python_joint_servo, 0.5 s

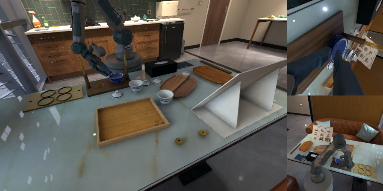R joints 87 29 135 57 60 -74, 225 -292 816, 71 34 -62, 55 28 79, 13. Torso joints 56. Base. Camera 988 -703 1187, -60 57 -56, 71 71 -3
arm.servo_j([1.524, 0.505, 2.351, 1.003, 1.041, -1.283])
arm.gripper.move(0.013)
torso.move(0.056)
base.move(0.000, 0.000, 0.000)

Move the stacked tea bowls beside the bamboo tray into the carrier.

arm.servo_j([1.501, 0.501, 2.361, 1.026, 1.031, -1.286])
